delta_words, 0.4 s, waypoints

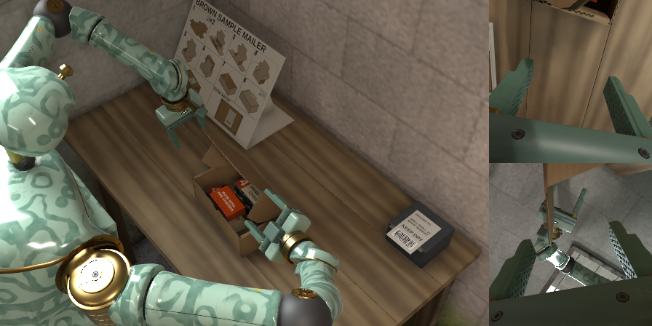R -4 1051 805, -52 15 84, -54 70 -47, 75. L -183 1094 1085, 13 99 5, -80 13 -58, 72. Base. Camera 1283, -3 74 67, 100 4 0

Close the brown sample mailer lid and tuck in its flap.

R right 6 up 16 away 11 tipaway 2 tipleft 14 L right 1 up 4 near 2 tipaway 2 cw 4 tipleft 1 B500500500
